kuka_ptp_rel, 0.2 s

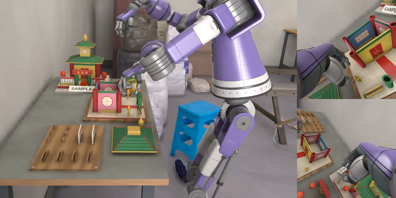R joints 51 58 -13 99 80 -85 -19, 476 -324 1109, 1 0 -100, 77 64 1, 20, tips 15 30 125, 24 65 125, 6 64 125, -10 40 66. L joints 66 27 -88 118 16 -99 96, 387 26 909, 1 2 -100, -99 -17 -1, 31, tips 15 -24 124, 24 -69 125, 7 -69 126, -10 -40 66. Torso joints 515. Base. Camera 205 1343 1346, 7 -94 -33, -99 -9 5

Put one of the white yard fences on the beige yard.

R: GRIP(20.2)
L: PTP_REL {A1 0.21, A2 7.35, A3 0.44, A4 -0.42, A5 0.53, A6 7.36, A7 -2.47}
L: GRIP(30.9)
